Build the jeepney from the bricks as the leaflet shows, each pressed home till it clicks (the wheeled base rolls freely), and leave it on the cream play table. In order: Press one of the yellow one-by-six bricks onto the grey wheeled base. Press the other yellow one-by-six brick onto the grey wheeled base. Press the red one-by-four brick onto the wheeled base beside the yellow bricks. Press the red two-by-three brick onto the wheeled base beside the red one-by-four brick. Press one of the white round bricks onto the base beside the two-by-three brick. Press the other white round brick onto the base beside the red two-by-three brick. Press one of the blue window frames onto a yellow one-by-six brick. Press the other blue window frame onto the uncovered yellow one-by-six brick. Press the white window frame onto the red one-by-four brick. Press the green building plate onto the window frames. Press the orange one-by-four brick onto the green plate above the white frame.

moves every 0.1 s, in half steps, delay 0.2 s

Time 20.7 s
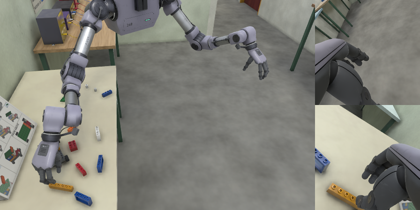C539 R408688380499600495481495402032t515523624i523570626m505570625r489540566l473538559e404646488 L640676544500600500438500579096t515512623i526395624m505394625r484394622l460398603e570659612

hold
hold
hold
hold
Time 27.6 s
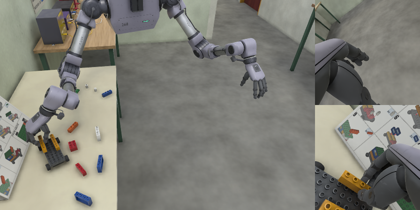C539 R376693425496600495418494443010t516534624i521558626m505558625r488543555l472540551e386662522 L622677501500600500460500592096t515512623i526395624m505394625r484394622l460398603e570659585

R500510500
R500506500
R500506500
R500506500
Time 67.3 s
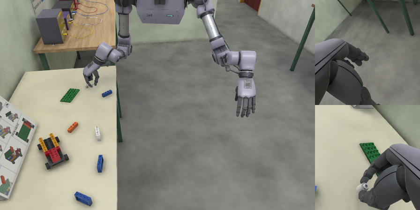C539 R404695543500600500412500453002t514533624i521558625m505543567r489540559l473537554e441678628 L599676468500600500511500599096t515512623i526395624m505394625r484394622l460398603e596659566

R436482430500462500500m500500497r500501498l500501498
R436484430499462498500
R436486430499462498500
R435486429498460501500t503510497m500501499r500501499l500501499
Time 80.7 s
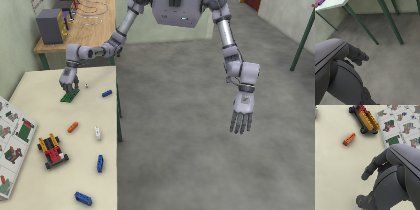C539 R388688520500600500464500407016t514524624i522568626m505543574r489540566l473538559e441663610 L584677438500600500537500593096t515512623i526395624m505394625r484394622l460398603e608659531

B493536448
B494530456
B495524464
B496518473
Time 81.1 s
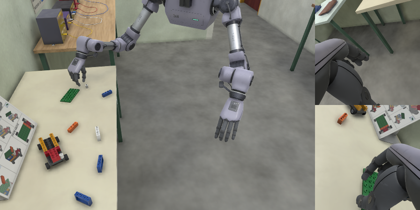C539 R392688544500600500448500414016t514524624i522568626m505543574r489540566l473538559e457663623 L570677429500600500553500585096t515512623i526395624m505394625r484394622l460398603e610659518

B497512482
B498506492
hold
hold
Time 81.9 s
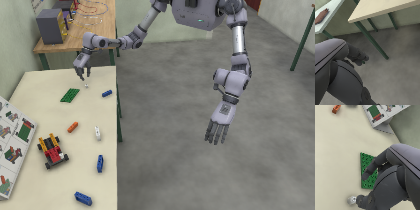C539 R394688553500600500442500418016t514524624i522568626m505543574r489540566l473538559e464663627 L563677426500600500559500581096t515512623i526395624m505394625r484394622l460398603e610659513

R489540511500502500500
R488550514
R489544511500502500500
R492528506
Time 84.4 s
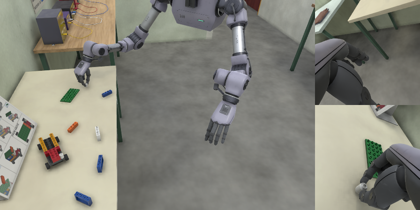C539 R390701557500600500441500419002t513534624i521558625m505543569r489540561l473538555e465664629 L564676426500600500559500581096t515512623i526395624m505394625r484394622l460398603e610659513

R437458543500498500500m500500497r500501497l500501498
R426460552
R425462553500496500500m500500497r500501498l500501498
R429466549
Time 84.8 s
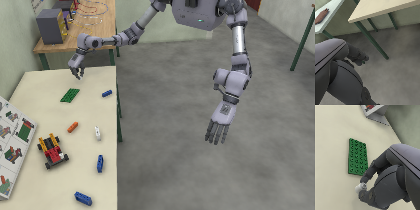C539 R378691565500600500442500419002t514533624i521558625m505543565r488541558l473539553e455656634 L564677426500600500559500581096t515512623i526395624m505394625r484394622l460398603e610659513

R434470545
R450478533500498500500m500502499r500501499l500501499
R469486522
R486494511
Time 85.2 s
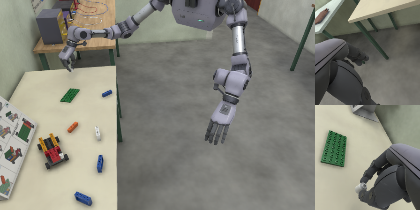C539 R364685575500600500444500417002t514533624i521558625m505544563r488541556l472540551e446647636 L564677426500600500559500581096t515512623i526395624m505394625r484394622l460398603e610659513

hold
hold
hold
B500498502
B502494509
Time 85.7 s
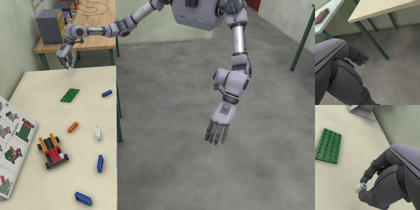C539 R363684576500600500444500417003t514533624i521558625m505545563r488542556l472540551e445646636 L564677426500600500559500581096t515512623i526395624m505394625r484394622l460398603e610659513

B504488518
B505482528
B507476536
B509470545
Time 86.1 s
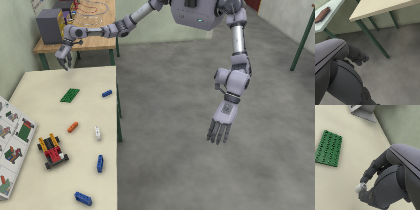C539 R361684570500600500447500415003t514533624i521558625m505545563r488542556l472540551e439646631 L567676428500600500556500583096t515512623i526395624m505394625r484394622l460398603e610659517

B511464553
B513460561
B514457566
B516453572
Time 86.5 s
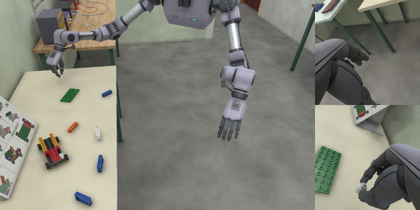C539 R355684546500600500459500409003t514533624i521558625m505545563r488542556l472540551e423646617 L579677434500600500543500590096t515512623i526395624m505394625r484394622l460398603e609659530

B517451575
B518448579
B518446582
B518446583
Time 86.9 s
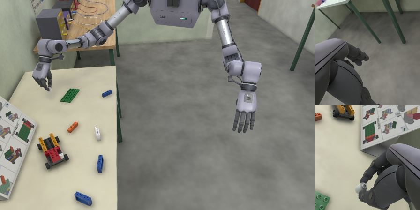C539 R352684508500600500480500402003t514533624i521558625m505545563r488542556l472540551e403646590 L596677447500600500523500597096t515512623i526395624m505394625r484394622l460398603e604659547

B519446583
B519447582
B518449578
B516452574
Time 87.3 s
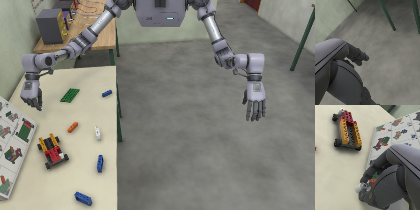C539 R360684465500600501505501400003t514533624i521558625m505545563r488542556l472540551e389646557 L611677466500600500498500600096t515512623i526395624m505394625r484394622l460398603e594659565

B515453572
B514457566
B512462558
B511466551
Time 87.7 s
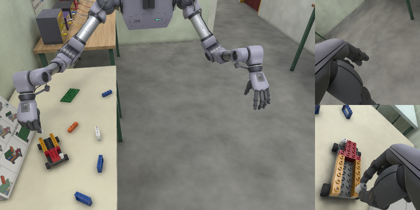C539 R375684429500600500527500404003t514533624i521558625m505545563r488542556l472540551e383646527 L620677485500600500476500597096t515512623i526395624m505394625r484394622l460398603e582659578

B509471544
B507477535
B503484526
Rt505511497r500501500 B499490516
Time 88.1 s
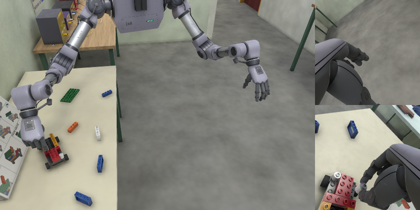C539 R390684407500600500540500409003t514533624i521558625m505545563r488542556l472540551e383646507 L623677498500600500462500593096t515512623i526395624m505394625r484394622l460398603e574659584

R502502503499500498500 B498496507
hold
hold
Rt501511497
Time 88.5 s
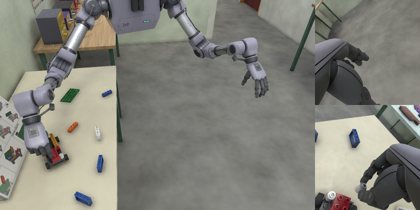C539 R394684403500600500544500410004t516533624i521558626m505545563r488543556l472540551e383646504 L624677504500600500458500591096t515512623i526395624m505394625r484394622l460398603e571659587

hold
hold
R492504503
R485508504500502500500
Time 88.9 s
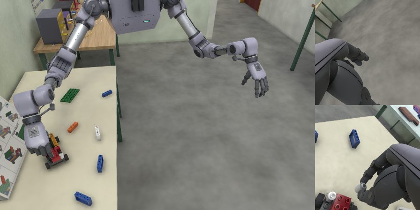C539 R394684403500600500544500410003t515533624i521558626m505545563r488543556l472540551e383646504 L624677503500600500459500591096t515512623i526395624m505394625r484394622l460398603e571659587

R478516504
R476522505500502500500
R482520506
R490516503
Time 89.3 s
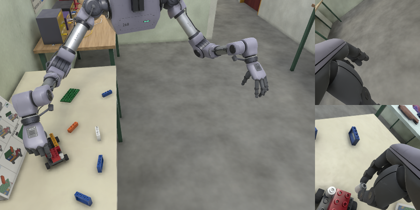C539 R391687403500600500543500410003t515533624i521558626m505545563r488543556l472540551e381646505 L624677503500600500459500591096t515512623i526395624m505394625r484394622l460398603e571659587

R497508500
hold
R500500500
hold
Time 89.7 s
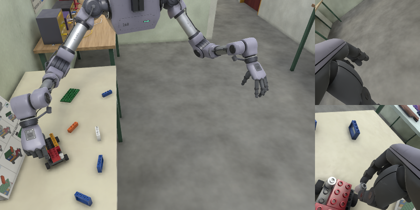C539 R389689404500600500543500410003t515533624i521558626m505545563r488543556l472540551e380646506 L624677503500600500458500591096t515512623i526395624m505394625r484394622l460398603e571659587

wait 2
R503508500
R503518500499502498500
R501524502
R500524500
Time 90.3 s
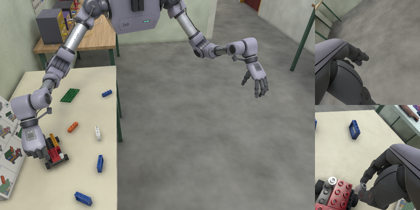C539 R389691404501600499543499409003t515533624i521558626m505545563r488543556l472540551e381647506 L624677503500600500458500591096t515512623i526395624m505394625r484394622l460398603e571659587

R501516502
R504510502
R504508502
R501508502
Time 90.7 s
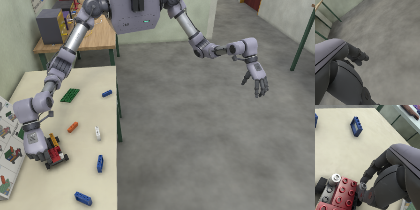C539 R390695404501600499542499409003t515533624i521558626m505545563r488543556l472540551e382648507 L624677503500600500458500591096t515512623i526395624m505394625r484394622l460398603e571659587

R500506500
R500504500
R500504500502500499500
hold
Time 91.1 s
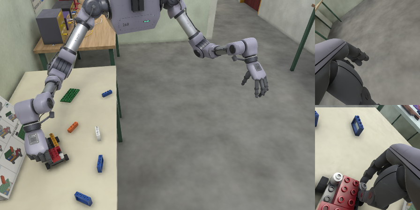C539 R390696404501600499542499409003t515533624i521558626m505545563r488543556l472540551e382648507 L624677503500600500458500591096t515512623i526395624m505394625r484394622l460398603e571659587

hold
hold
R501504502
R501508502
R500510503
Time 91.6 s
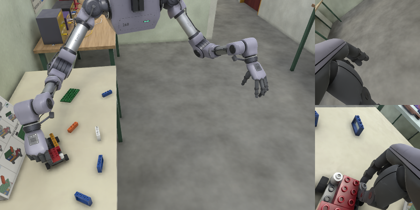C539 R390696404502600500542499409003t515533624i521558626m505545563r488543556l472540551e382648506 L624677503500600500458500591096t515512623i526395624m505394625r484394622l460398603e571659587

R500508503
R501508504
hold
R500506503
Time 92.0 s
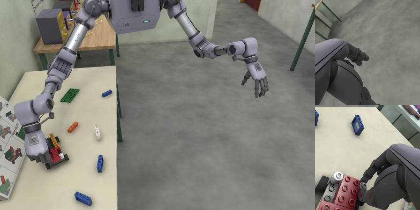C539 R390697404502600499542499409003t515533624i521558625m505545563r488543556l472540551e383648507 L624676503500600500458500591096t515512623i526395624m505394625r484394622l460398603e571659587

R500502503t501508498i499491497
Rt500503499i500497499
Rt500499500i500501500
hold
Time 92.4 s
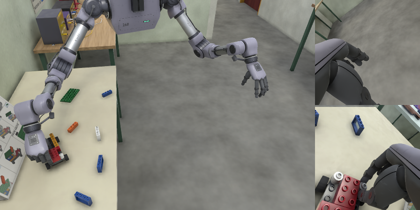C539 R390697404502600500542499409004t515533624i521558626m505545563r488543556l472540551e382648507 L624677503500600500458500591096t515512623i526395624m505394625r484394622l460398603e571659587

Ri500501500
Rt500499500i500501500
Rt500497500i500503500
Rt501494500i501506500m500499503r500499503l500499502
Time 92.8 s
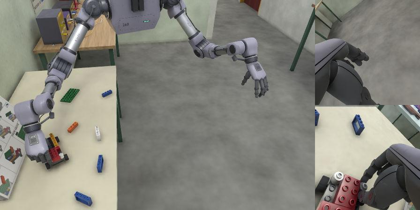C539 R390697405502600500542499409006t514532624i522560626m505545563r488543556l472540551e382648507 L624677503500600500458500591096t515512623i526395624m505394625r484394622l460398603e571659587

Rt501496500i501505500m500498507r500499505l500499504
Rt500499500i500502500m500498507r500499505l500499505
Rt500501500m500499507r500499505l500499505
Rm500500505r500499505l500499504
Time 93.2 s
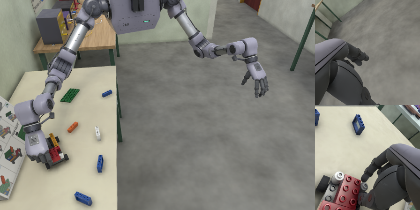C539 R390697405502600500542499409012t515527624i522565626m505544567r488542560l473539554e382648507 L624677503500600500458500591096t515512623i526395624m505394625r484394622l460398603e571659587

R499496498r500499504l500499503
R499484498l500499502
R500472500m500500501r500499501
R500462500
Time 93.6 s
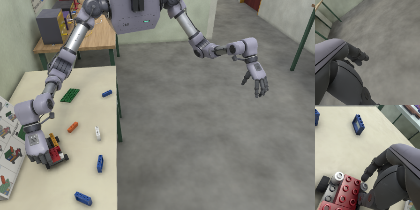C539 R390697404502600500542499409011t515528624i522565626m505543573r489541565l473538558e382648507 L624677503500600500458500591096t515512623i526395624m505394625r484394622l460398603e571659587

R500460500
R500472500
hold
hold
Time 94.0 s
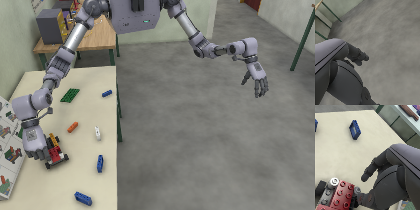C539 R390689404501600500542499409011t515528624i522565626m505543574r489540566l473537559e380646507 L624677503500600500458500591096t515512623i526395624m505394625r484394622l460398603e571659587

hold
Rt500499501i500502501m500500501
Rt500490502i501512503m500501512
Rt500477502i502523502m500510532
Rt500469499i503533498m500538546
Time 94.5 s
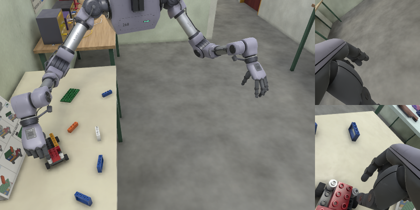C539 R390688405502600500542499409013t515527625i522566626m505543575r489540566l473537559e379646507 L624677503500600500458500591096t515512623i526395624m505394625r484394622l460398603e571659587

Rt500470497i503526497m500559537
Ri502517497m500544519
Ri501507498m500526502
Rm500511499
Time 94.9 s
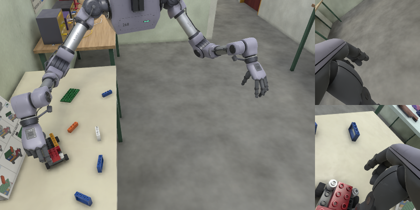C539 R390688405502600500542499409086t515494624i525601626m505588626r489540566l473537559e380646507 L624677503500600500458500591096t515512623i526395624m505394625r484394622l460398603e571659587

hold
hold
hold
R502500499t500507501i500498500m500497500
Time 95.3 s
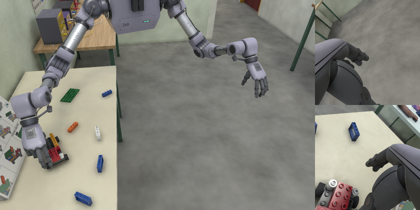C539 R390688405502600500542499409096t515488623i526603625m505606626r489540566l473537559e380646507 L624677503500600500458500591096t515512623i526395624m505394625r484394622l460398603e571659587

Rt500511501i499494500m500493500
R504498499t500513501i499492500m500491500
Rt500511500i499493499m500490500
Rt500511500i499493499m500489500
Rt500511500i499491500m500489500
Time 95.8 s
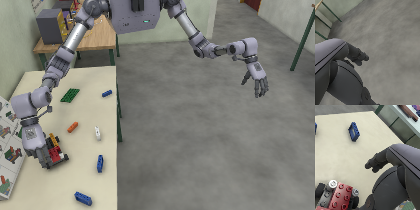C539 R390688404502600500542499409081t515501624i525595626m505598625r489540566l473537559e380646506 L624677503500600500458500591096t515512623i526395624m505394625r484394622l460398603e571659587

Rt500511500i499490500m500489500
Rt500511500i499489500m500489500
Rt500510500i499489500m500489500
Rt500508500i499489500m500489500 B500500508
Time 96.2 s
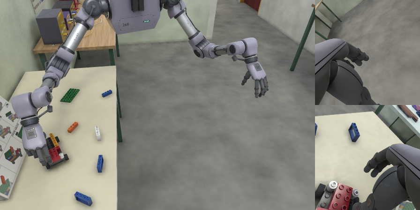C539 R390688404502600500542499409055t515514624i524584626m505584626r489540566l473537559e380646506 L624677503500600500458500591096t515512623i526395624m505394625r484394622l460398603e571659587

Rt500502500i500495500m500495500 B500500521
Rt500502500i500496500m500495500 B499500537
Rt500502499m500498499 B499500551
Rt500499500m500498500 B499500560
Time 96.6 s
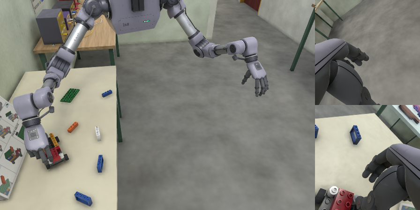C539 R398688401502600500546499411036t515522624i523573626m505573626r489540566l473537559e385646502 L627677510500600500455500589096t515512623i526395624m505394625r484394622l460398603e572659593

Rt500501500i500499500m500499500 B499500567
Rt500505499i500497499m500497499r500500499l500500499 B499500571
Rt500501500i500499500m500499500r500500501l500500501 B499499574
B499499570
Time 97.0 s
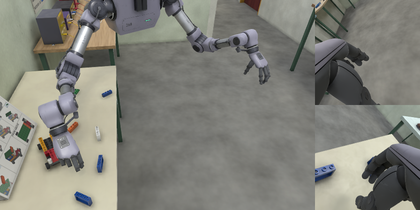C539 R434688393501600500561499421033t515523624i523571626m505570625r489540566l473537559e405646488 L640676541500600500439500579096t515512623i526395624m505394625r484394622l460398603e570659614

Rm500501501r500500501l500500501 B499500563
Rm500501500 B500500553
B500500541
B500500527
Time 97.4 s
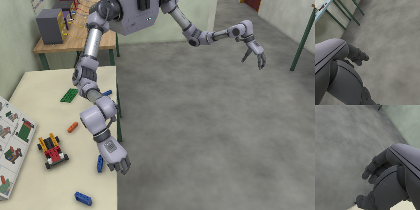C539 R476688391501600501576499435031t515524624i523570626m505570625r489540567l473537560e426646478 L647677578500600500424500565096t515512623i526395624m505394625r484394622l460398603e564659634

B500500512
hold
hold
hold
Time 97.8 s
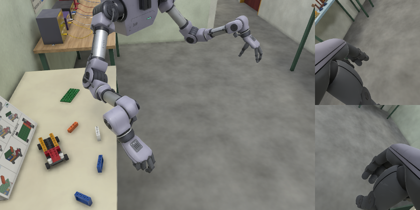C539 R490688392501600501580499440032t515524624i523570626m505570625r489540567l473537560e432646477 L647676591500600500420500560096t515512623i526395624m505394625r484394622l460398603e561659639

hold
hold
hold
hold
